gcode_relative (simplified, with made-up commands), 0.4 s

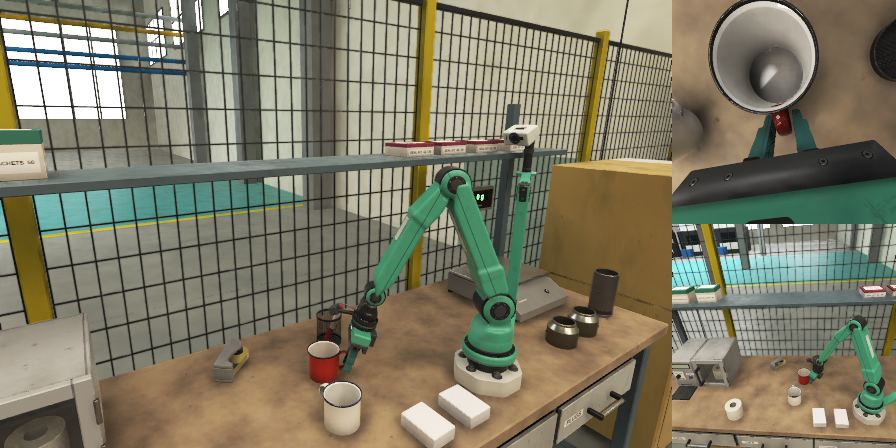R 338 170 36, 28 14 -95, 45 -89 0, 24. Camera -79 1039 678, 45 -86 -25, -89 -46 0

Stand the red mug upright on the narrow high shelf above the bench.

G91 G1 X-0.6 Y-0.4 Z1.4 A2.5 B-4.0 C0.0 S24.1
